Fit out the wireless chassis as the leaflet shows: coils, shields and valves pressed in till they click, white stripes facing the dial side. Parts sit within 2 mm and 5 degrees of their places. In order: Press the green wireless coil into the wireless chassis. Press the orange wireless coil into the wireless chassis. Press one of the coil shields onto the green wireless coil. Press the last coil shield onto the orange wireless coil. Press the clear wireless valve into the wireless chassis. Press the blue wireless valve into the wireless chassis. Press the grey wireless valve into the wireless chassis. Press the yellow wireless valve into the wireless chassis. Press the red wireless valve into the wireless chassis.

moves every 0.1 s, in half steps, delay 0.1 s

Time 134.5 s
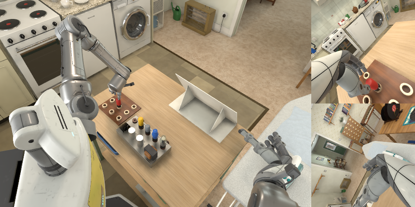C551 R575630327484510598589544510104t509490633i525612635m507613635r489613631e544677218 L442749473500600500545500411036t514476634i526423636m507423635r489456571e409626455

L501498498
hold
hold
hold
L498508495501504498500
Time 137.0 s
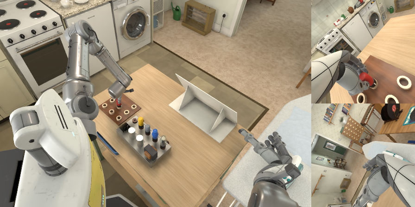C551 R575630327484510598589544510104t509490633i525612635m507613635r489613631e544677218 L442759472501600500540500408021t516468634i527432635m507430635r489456564e415632458

L508434484500488500500t504461482
L518440474500478500500t504461482r500499498
L527462465500468500500t504461482
L533480461500464500500t504461482r499499499
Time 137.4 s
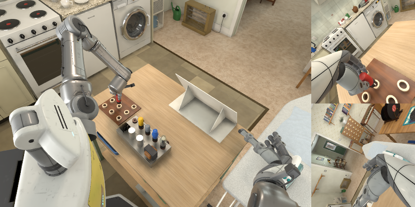C551 R575630327484510598589544510104t509490633i525612635m507613635r489613631e544677218 L444748469501600500548500412021t516468634i526431635m507430635r489455561e409626455

L534486459499462502500t504461482
L534486457500460500500t504461482
L532486456500460500500t504461482e548516513
L531486456498460499500t504461482
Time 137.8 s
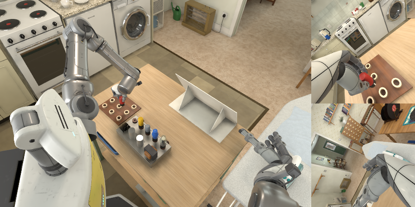C551 R575630327484510598589544510104t509490633i525612635m507613635r489613631e544677218 L452744460501600501572500431021t516468634i526431635m507430635r488454560e418630458

L534484457498460499500t504461482
L532486456499460502500t504461482
L532486456499462502500t504461482
L532486456498462499500t504461482
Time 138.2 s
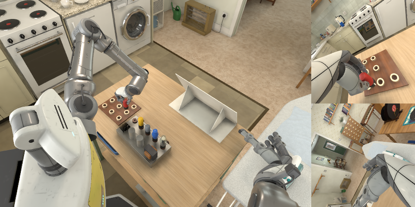C551 R575630327484510598589544510104t509490633i525612635m507613635r489613631e544677218 L458741452501600500587500451021t516468634i526431635m507430635r488454560e424632459

L532486456498462499500t504461482
L532484456500460500500t504461482
L532484458500460500500t504461482
L531492460498464499500t504461482
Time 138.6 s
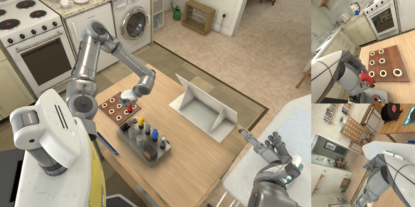C551 R575630327484510598589544510104t509490633i525612635m507613635r489613631e544677218 L465739444500600500598500478021t516468634i526431635m507430635r488454560e431634460

L529506461498466499500t504461482
L521522471498474499500t504461482
L509534486t504461482e534518501
L499530496t504461482
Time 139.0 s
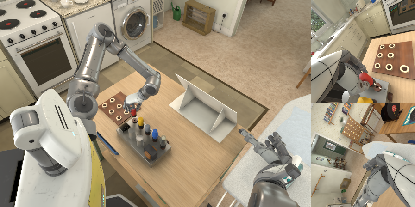C551 R575630327484510598589544510104t509490633i525612635m507613635r489613631e544677218 L471740436500600500600500502021t516468634i526431635m507430635r488454560e437637460

Lt504461482
Lt504461482
L499496497t504461482
Lt504461482
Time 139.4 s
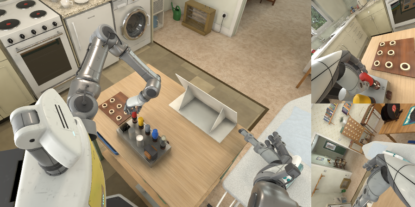C551 R575630327484510598589544510104t509490633i525612635m507613635r489613631e544677218 L471744436501600499600499503021t516468634i526431635m507430635r488454560e440639460

L499504497503500499500t504461482
L499514497504498499500t504461482
L499522497504498499500t504461482
L498526499t504461482
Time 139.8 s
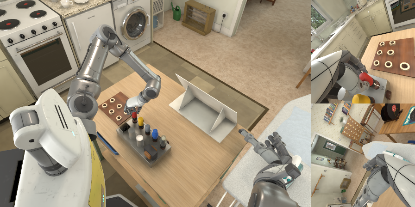C551 R575630327484510598589544510104t509490633i525612635m507613635r489613631e544677218 L471745436501600501600499503021t516468634i526431635m507430635r488454560e441640460

L497526497t504461482
L499522497t503461482
L499520497t503461482
L498526499t503461482
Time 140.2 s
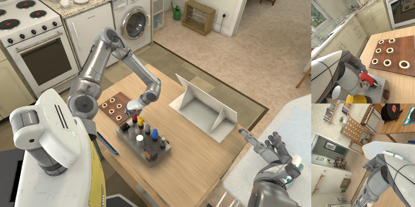C551 R575630327484510598589544510104t509490633i525612635m507613635r489613631e544677218 L471750436501600502600499504021t516468634i526431635m507430635r488454560e443643460

L500528500t505461482
Lt505461482
Lt505461482
Lt505461482
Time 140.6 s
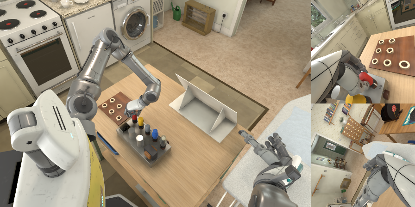C551 R575630326484510598589544510104t509490633i525612635m507613635r489613631e544677218 L471751436501600502600499504021t516468633i526431635m507431635r488454560e444643461

Lt505461482
L500518500t505461482
L500508500t505461482
L500500500t505461482
L500494500t505461482
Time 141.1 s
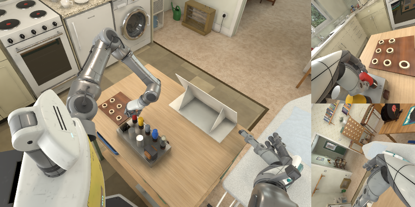C551 R575630326484510598589544510104t509490633i525612635m507613635r489613631e544677218 L471751436501600502600499504021t516468633i526431635m507430635r488454560e443643460

L499492497t505461482
Lt505461482
Lt505461482
Lt505461482
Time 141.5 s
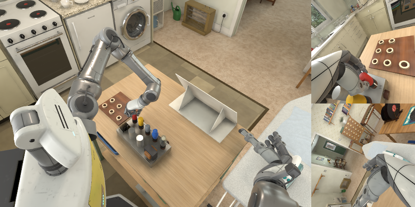C551 R575630327484510598589544510104t509490633i525612635m507613635r489613631e544677218 L471750436501600502600499504021t516468634i526431636m507430635r488454560e443642460

Lt505461482
L501496498t502479493i498511497m499511496
L501500498t500499500i500501500m500501500
L501502498t500501500i500499500m500499500
hold
Lt500500499i500500499
